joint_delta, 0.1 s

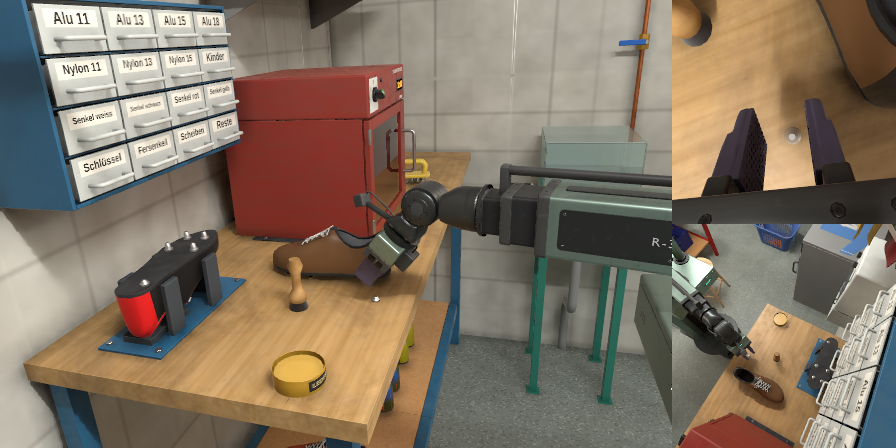R joints 13 33 14 1 -53 -2, 594 -121 61, 59 -12 -80, -20 -98 0, 32. Torso joints 636. Base. Camera 339 727 474, 33 -88 -34, -94 -33 -6

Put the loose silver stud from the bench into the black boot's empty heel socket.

T479 B500500500
